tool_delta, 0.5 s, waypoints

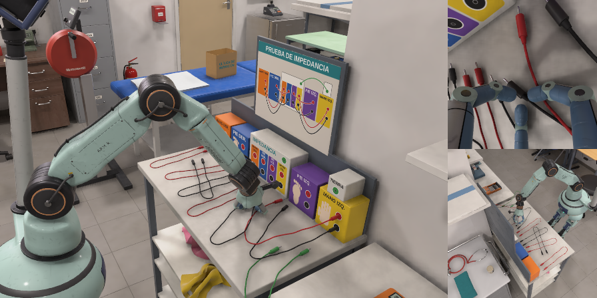R 112 811 1113, 18 83 53, -26 56 -79, 18, tips 0 -18 133, 16 8 132, -15 7 132. Camera 1677, 0 47 88, 100 -1 0

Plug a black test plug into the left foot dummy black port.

R499502506500500500492t500503500i495498501m504500501
